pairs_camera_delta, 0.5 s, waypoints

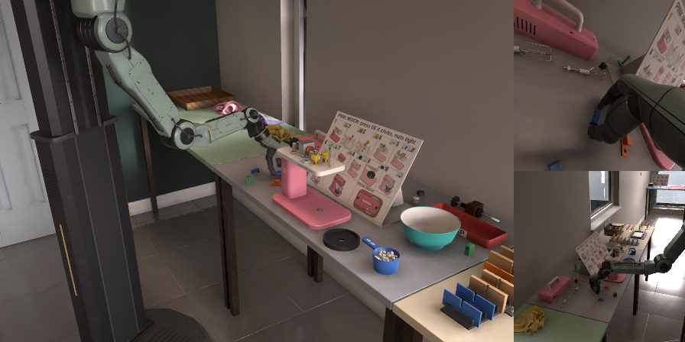R 97 1 1878, 3 92 39, 99 1 -11, 25, tips 19 26 149, 19 88 150, 8 52 90, -13 48 80. Base. Camera 1549, -3 -92 -39

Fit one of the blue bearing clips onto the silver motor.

position x=+0 y=+0 z=+0 rotation rx=+0.1 ry=-0.5 rz=-0.1 grip=-12 thumb thumb_x=+0 thumb_y=+7 thumb_z=-1 index index_x=+1 index_y=-9 index_z=+0 middle middle_x=+0 middle_y=+0 middle_z=+0 ring ring_x=+0 ring_y=+0 ring_z=+0 | base forward=+0 left=+0 turn_left=-0.1
